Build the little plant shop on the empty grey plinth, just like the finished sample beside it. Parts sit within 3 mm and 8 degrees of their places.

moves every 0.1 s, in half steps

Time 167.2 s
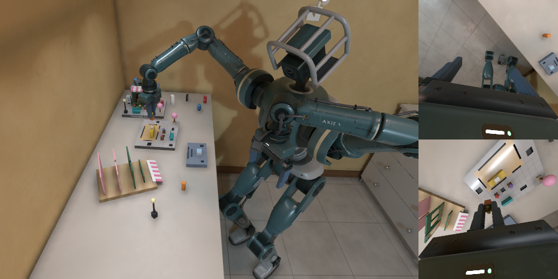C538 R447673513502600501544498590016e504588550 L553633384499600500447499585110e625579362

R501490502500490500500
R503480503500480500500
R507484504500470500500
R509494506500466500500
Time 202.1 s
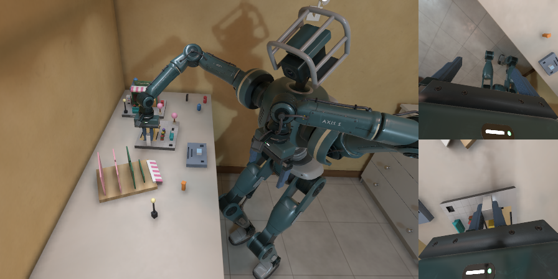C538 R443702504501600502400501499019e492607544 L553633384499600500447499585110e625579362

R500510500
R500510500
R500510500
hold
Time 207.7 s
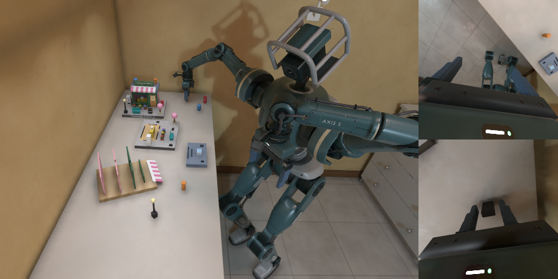C538 R483709632501600501513499599046e530616588 L553633384499600500447499585110e625579362

hold
R500498500500500500471
hold
R500500500
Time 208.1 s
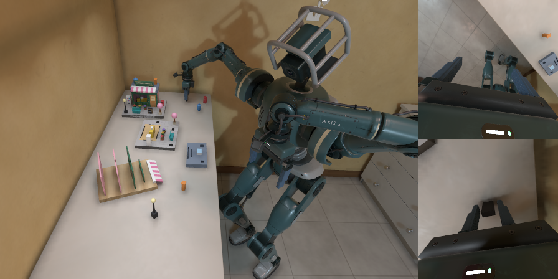C538 R483708632501600501513499599035e530616588 L553633384499600500447499585110e625579362

hold
hold
hold
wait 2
R501476496
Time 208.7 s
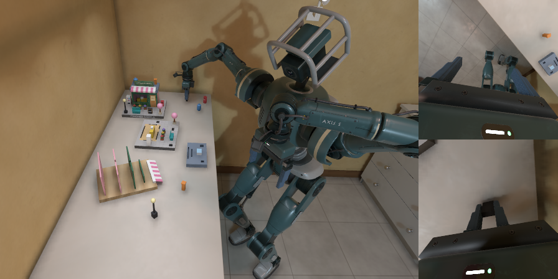C538 R483708632501600501513499599025e530616588 L553633384499600500447499585110e625579362

R499448487e515458495
R495430468500498500500e519438490
R493430443
R490436422500496500500
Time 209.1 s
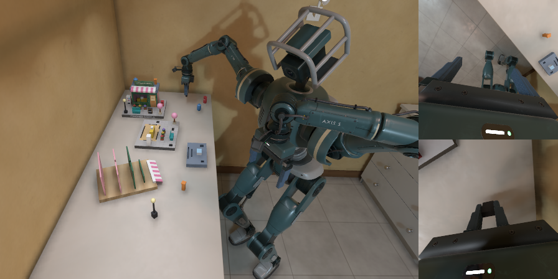C538 R482697627501600501512499599025e534604587 L553633384499600500447500585110e625579362

R489448409
R486460402498496500500
R485468400498496500500
R487474400498496500500
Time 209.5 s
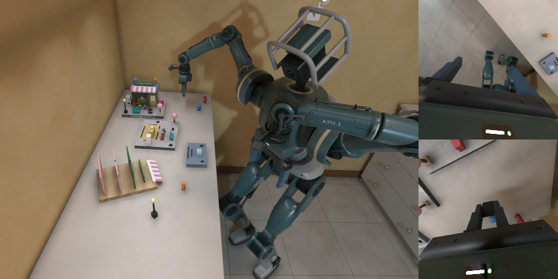C538 R478686604501600502509498600025e538592582 L553633384499600500447500585110e625579362

R487476398498496500500e494460472
R486480396498496500500
R486484396500496500500
R484486395500494500500
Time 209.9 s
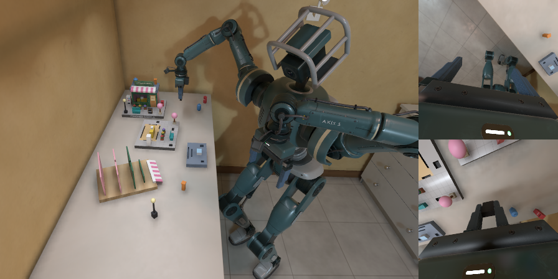C538 R475682582501600502506498600025e536584576 L553633384499600500447500585110e625579362

R484488393
R486494394498496500500e472484471
R486500396498496500500e466488469
R486510396498496500500e458496469
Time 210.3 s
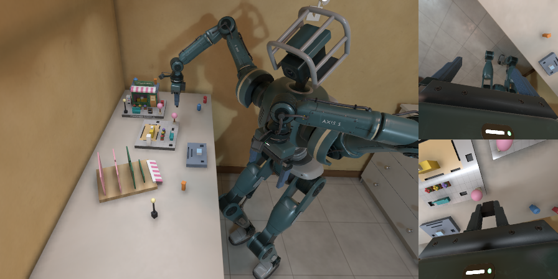C538 R472681559501600502502498600025e530580570 L553633384499600500447500585110e625579362

R486522402498496500500e452504470
R488540419500496500500
R491554440
R494566464
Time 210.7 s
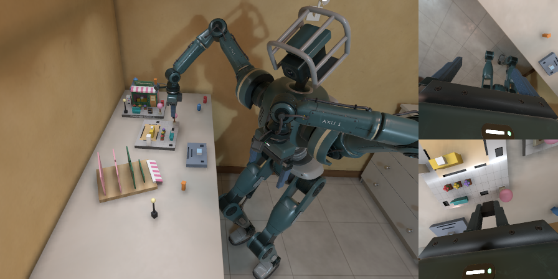C538 R469689541502600503500497600025e518583564 L553633384499600500447500585110e625579362

R497572485
R499562498e466532494
R500544502e479522495
R500522500e490510498
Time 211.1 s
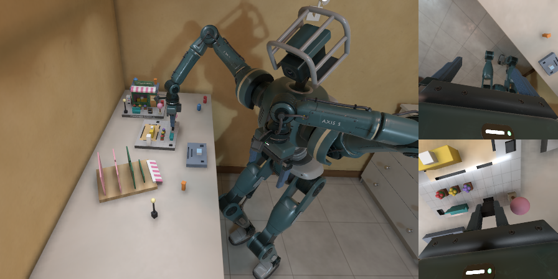C538 R469702539501600502500498600025e511589562 L553633384499600500447499585110e625579362

Re496502499
hold
hold
R500500502
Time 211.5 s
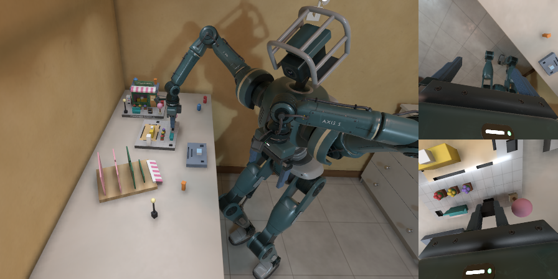C538 R469703539501600502499498600025e510590562 L553633384499600500447499585110e625579362

R500502502498498500500
R498506501
R498508501
R500506502
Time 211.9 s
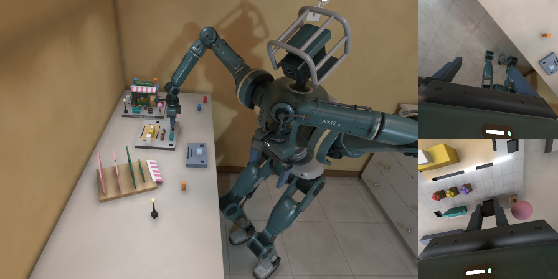C538 R468704540501600501499499600025e510591563 L553633384499600500447499585110e625579362

R500506500
R500506500
R500506500
R500506500
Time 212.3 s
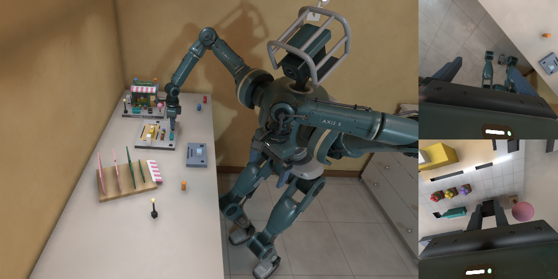C538 R469705540501600501499499600025e510592563 L553633384499600500447499585110e625579362

R500510500
R500514500
R500518500
R500502500
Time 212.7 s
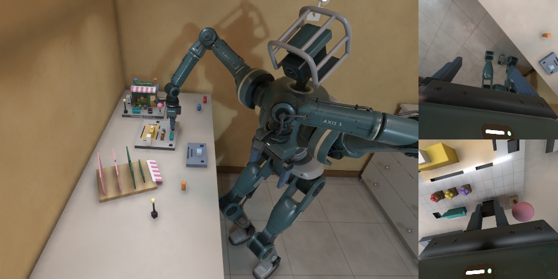C538 R468705540501600502499498600025e509592563 L554633384499600500447499585110e625579362

hold
hold
hold
hold
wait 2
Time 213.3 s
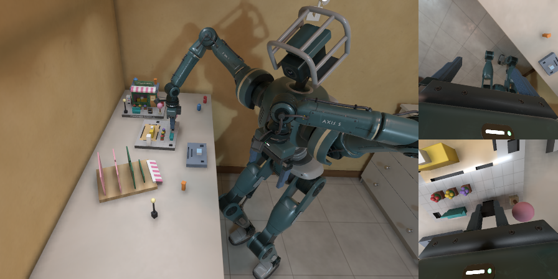C538 R468705540501600501499499600025e510592563 L553633384499600500447499585110e625579362

R500506500
R500508500
R500512500
R500516500
R498502500500500500500
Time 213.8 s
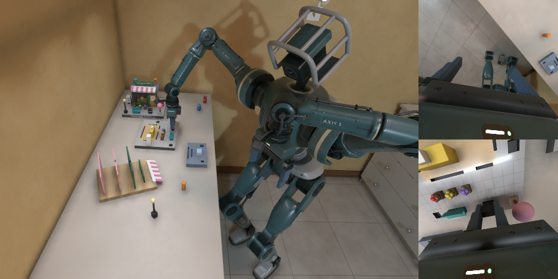C538 R468705540501600502498498600025e509592563 L554633384499600500447499585110e625579362

R500502500
hold
hold
R502500500
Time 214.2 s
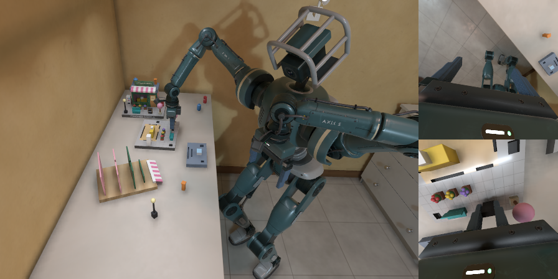C538 R468705540501600502498498600025e509592563 L553633384499600500447499585110e625579362

hold
hold
R504496501
R504490501
R500490500
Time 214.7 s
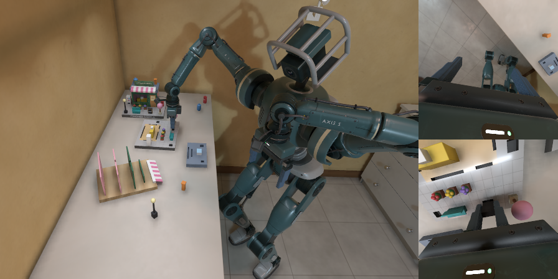C538 R469704540501600502499498600025e510591563 L553633384499600500447499585110e625579362

hold
R498498500
hold
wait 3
R500502500498502500500
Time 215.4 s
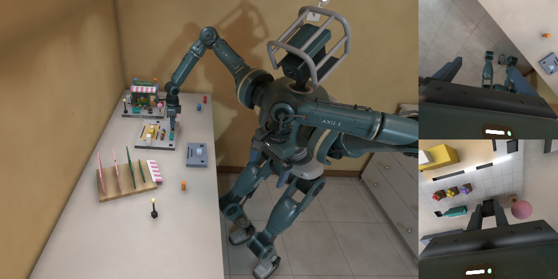C538 R468703540501600502499498600025e510591563 L553633384499600500447499585110e625579362

R500504502
R500506502
R500506502
hold
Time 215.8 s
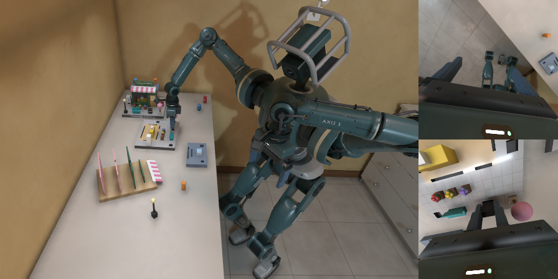C538 R468704540502600501499499600025e510592564 L553633384499600500447499585110e625579362

R499502498
hold
R500500498
R502500499
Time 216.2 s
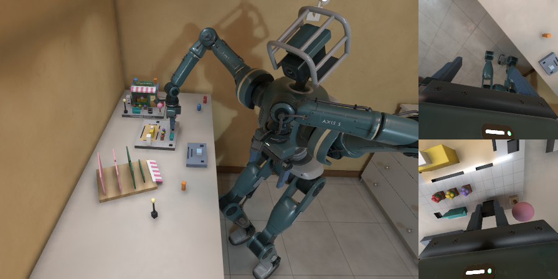C538 R468705540502600501499499600025e510592564 L553633384499600500447499585110e625579362

R504500501
R501502502
hold
R498502501
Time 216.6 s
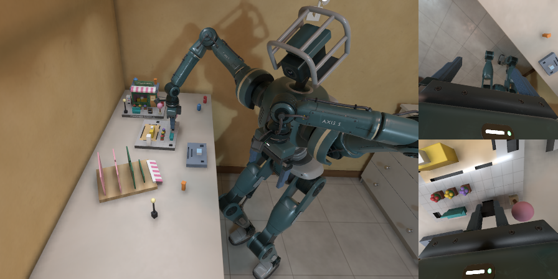C538 R469705540502600501499499600025e510592564 L553633384499600500447499585110e625579362

hold
R500504500
R500508498
R500512498
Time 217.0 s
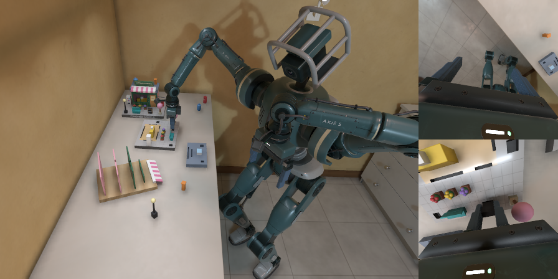C538 R468705540501600502499498600025e510593564 L554633384499600500447499585110e625579362

R500516498
R500502500500500500500
hold
hold
